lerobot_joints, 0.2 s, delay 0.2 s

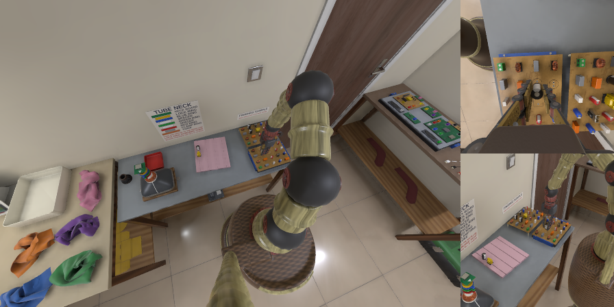R joints 20 21 43 92 1 23 -116, 505 -165 82, -1 1 -100, 100 10 0, 22. Torso joints 268. Camera 41 174 1002, 47 -11 -88, -22 -97 0
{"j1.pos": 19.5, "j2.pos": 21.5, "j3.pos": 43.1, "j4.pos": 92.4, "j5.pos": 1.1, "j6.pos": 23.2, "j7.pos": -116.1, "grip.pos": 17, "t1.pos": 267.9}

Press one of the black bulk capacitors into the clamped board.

{"j1.pos": 19.5, "j2.pos": 22.9, "j3.pos": 43.8, "j4.pos": 91.8, "j5.pos": 1.3, "j6.pos": 21.5, "j7.pos": -116.5, "grip.pos": 0, "t1.pos": 267.9}
